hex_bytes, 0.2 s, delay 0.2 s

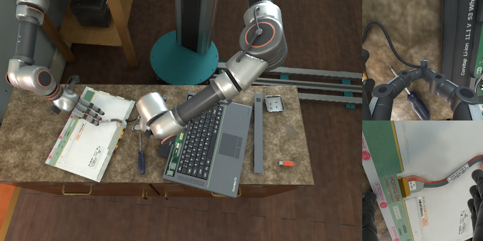R -382 884 380, 29 95 -10, 89 -30 -33, 126, tips 0 -76 145, 23 74 147, 0 74 146, -23 74 146. L -103 870 297, -8 100 3, 91 9 -42, 0, tips 0 7 144, 23 -78 145, 0 -6 146, -23 -77 145. Base. Camera 1568, -1 93 37, 100 1 0

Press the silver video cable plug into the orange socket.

8288AB8388007C186B00080080080080080080080080080080080080086B91A7C28197F97A4FFF800800800800800800800800800800800800800800800
